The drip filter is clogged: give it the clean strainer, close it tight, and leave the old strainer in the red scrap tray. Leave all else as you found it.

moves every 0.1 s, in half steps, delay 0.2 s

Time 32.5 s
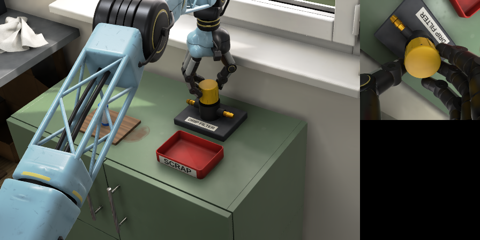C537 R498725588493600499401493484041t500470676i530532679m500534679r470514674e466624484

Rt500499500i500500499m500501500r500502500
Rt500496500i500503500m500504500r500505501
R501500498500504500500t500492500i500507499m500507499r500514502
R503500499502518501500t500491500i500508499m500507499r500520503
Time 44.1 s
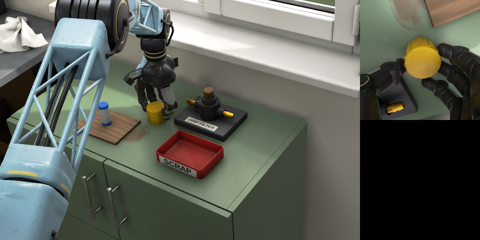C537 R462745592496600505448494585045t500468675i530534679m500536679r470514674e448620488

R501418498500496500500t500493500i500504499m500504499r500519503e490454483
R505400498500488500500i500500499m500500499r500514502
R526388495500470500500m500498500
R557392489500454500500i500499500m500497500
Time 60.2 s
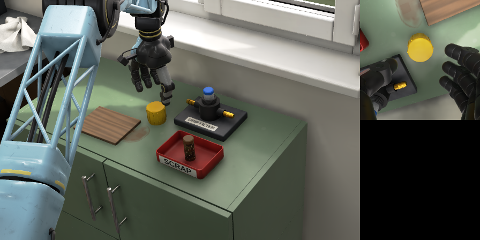C537 R461729591497600505449494586073t500451676i530547678m500547678r470547678e446611485

R501504498t500502500i500498500m500498500r500498500
R506518502t500505500i500495500m500495500r500495500
R509536504t500509500i500491500m500492500r500491500
R507556503t500511500i500489500m500490500r500489500
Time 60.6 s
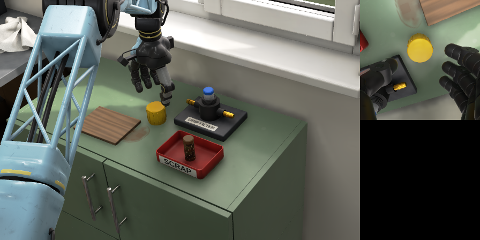C537 R461730591497600505448494585071t500452676i530546678m500547678r470546678e446611484

R504564502t500512500i500489500m500489500r500489500
R502556501t500512500i500489500m500488500r500489500
R500542500t500512500i500489500m500488500r500489500
R500520500503502499500t500504500i500502500m500488500r500488500
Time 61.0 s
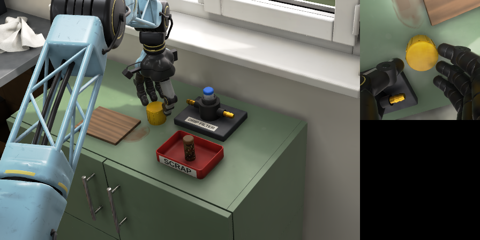C537 R462742592497600504448494585048t500464676i530534678m500535678r470534678e447618487

Rt500498500m500501500r500489500
R499508497500500500500t500511497i500493498m500495498r500498499
Rt500522493i500486497m500490496r500497497
Rt500525491i500484496m500488496r500496496
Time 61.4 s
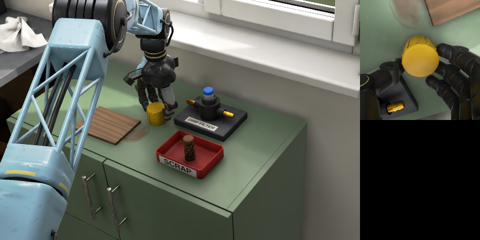C537 R462746592497600505449494586039t500467676i530532678m500529678r470521678e447621488

R500498500t500524491i500484496m500487496r500495498
Rt500524491i500481495m500485496r500495499
Ri500480495m500484496
Rt500524491
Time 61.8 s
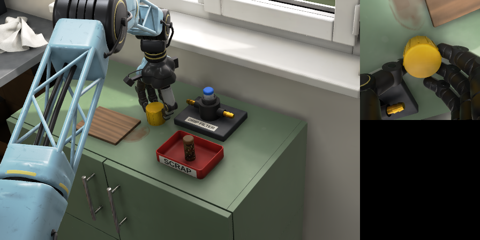C537 R462746592497600505449494586035t500471675i530532678m500529678r470517675e447621488

R500500500
Rt500524491i500479494m500483495
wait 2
R500480500
R500456500500496500500
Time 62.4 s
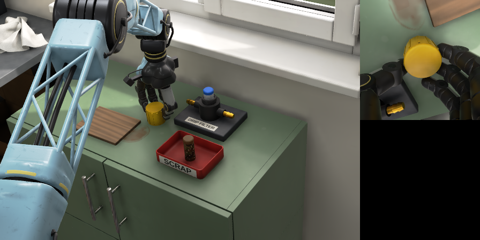C537 R462746592497600505449494586035t500472675i530533679m500530678r470514674e447621488

R500428500500480500500
R503410499500462500500
R515396500500448500500
R531392498499440502500
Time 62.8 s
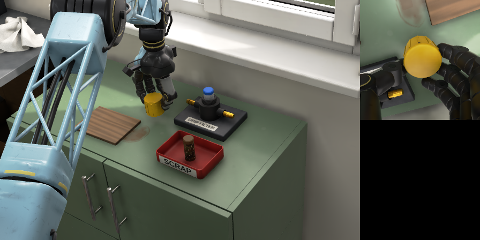C537 R462735592497600505440494580035t500472675i530533679m500530678r470514674e448616486

R566410493499438502500
R596440488497438501500
R611470488499440502500
R613492488499440502500
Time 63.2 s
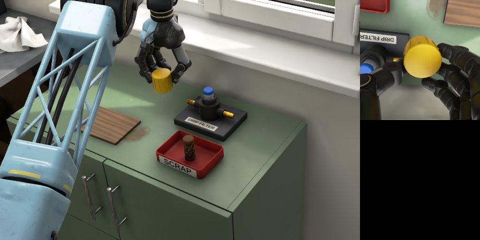C537 R472715591495600503412494547035t500472675i530533679m500530678r470514674e455608481

R598508489500440500500
R575516492500442500500
R541526495500454500500
R516536498500470500500
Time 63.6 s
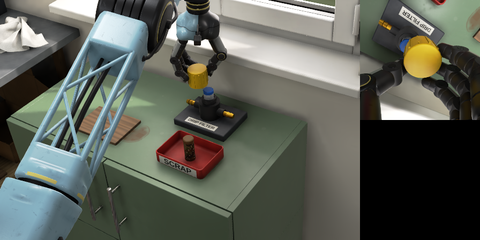C537 R494713589494600500400494504035t500472675i530533679m500530678r470514674e469616479

R503540499501484498500
R500536500501496498500
R500520500
hold
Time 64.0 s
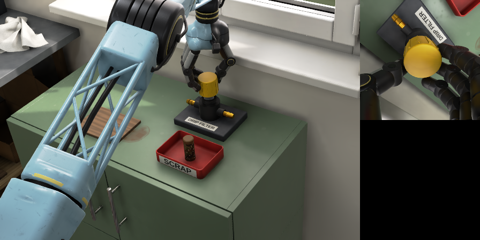C537 R497721588494600499401494484035t500472675i530533679m500530678r470514674e473622480

hold
hold
hold
R502504501499500502500
R501508503498500504500
